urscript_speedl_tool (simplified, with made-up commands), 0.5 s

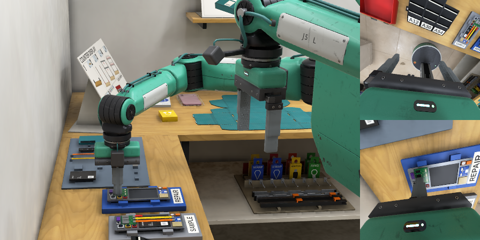R -149 608 1401, 0 100 -1, 99 0 11, 0. L 136 316 973, 0 100 0, -28 0 96, 110. Camera 649, 0 29 96, 100 -1 0

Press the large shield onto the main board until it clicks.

right: speedl(in_tool([-0.001, -0.002, -0.024, 0.00, 0.00, 0.00]), a=5)
right: rq_move(254)
left: speedl(in_tool([0.002, 0.000, 0.001, 0.00, 0.00, 0.00]), a=5)
left: rq_move(0)
